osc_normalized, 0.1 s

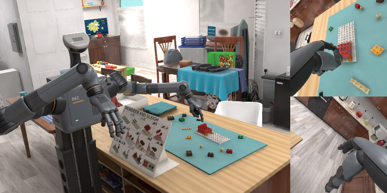R 495 -102 409, 0 0 -100, 100 0 0, 96, tips 17 -13 122, 29 106 123, 6 107 125, -18 107 121. L 147 736 103, -14 -6 -99, -91 -39 15, 0, tips 36 -77 94, 29 -110 121, 6 -40 65, -13 -37 59. Base. Camera 1435 -650 862, -76 58 -30, 63 77 -8

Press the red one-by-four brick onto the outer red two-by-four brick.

[0.000, 0.000, 0.000, 0.000, 0.000, 0.000, -1.00, 0.000, 0.000, 0.000, 0.000, 0.000, 0.000, 0.000, 0.000, 0.000, 0.000, 0.000, 0.000, 0.002, 0.000, -0.027, 0.000, 0.000, 0.000, 1.00, 0.000, 0.000, 0.000, 0.000, 0.000, 0.000, 0.000, 0.000, 0.000, 0.000, 0.000, 0.000, 0.000, 0.000, 0.000]
